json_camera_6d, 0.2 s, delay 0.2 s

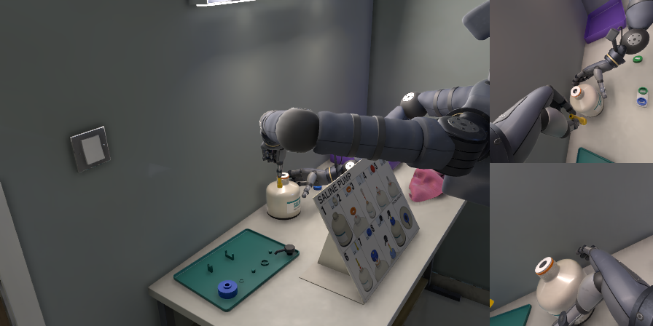R 161 89 1510, -80 56 -20, -44 -33 83, 96, tips 15 -30 113, 21 123 113, 4 123 114, -13 124 110, -29 119 91. L 110 28 1357, 6 92 39, -7 39 -92, 0, tips 15 -36 124, 16 -57 125, 7 -45 63, -10 -43 56, -22 -42 51. Base. Camera 775, -6 -92 -40
{"right": {"position": [0.161, 0.089, 1.510], "rotation": [-0.399, -0.757, -0.518, -0.444, -0.335, 0.831], "gripper": 0.096, "thumb": [0.015, -0.030, 0.113], "index": [0.021, 0.123, 0.113], "middle": [0.004, 0.123, 0.114], "ring": [-0.013, 0.124, 0.110], "little": [-0.029, 0.119, 0.091]}, "left": {"position": [0.110, 0.028, 1.357], "rotation": [0.996, -0.024, -0.087, -0.070, 0.393, -0.917], "gripper": 0.000, "thumb": [0.015, -0.036, 0.124], "index": [0.016, -0.057, 0.125], "middle": [0.007, -0.045, 0.063], "ring": [-0.010, -0.043, 0.056], "little": [-0.022, -0.042, 0.051]}, "base": [0.000, 0.000, 0.000]}

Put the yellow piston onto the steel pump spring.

{"right": {"position": [0.161, 0.089, 1.510], "rotation": [-0.398, -0.757, -0.518, -0.444, -0.335, 0.831], "gripper": 0.096, "thumb": [0.015, -0.030, 0.113], "index": [0.021, 0.123, 0.113], "middle": [0.004, 0.124, 0.114], "ring": [-0.013, 0.125, 0.110], "little": [-0.029, 0.120, 0.089]}, "left": {"position": [0.123, -0.026, 1.427], "rotation": [0.993, -0.086, 0.081, 0.108, 0.389, -0.915], "gripper": 0.000, "thumb": [0.016, -0.046, 0.120], "index": [0.018, -0.046, 0.122], "middle": [0.007, -0.045, 0.063], "ring": [-0.010, -0.043, 0.056], "little": [-0.022, -0.042, 0.050]}, "base": [0.000, 0.000, 0.000]}
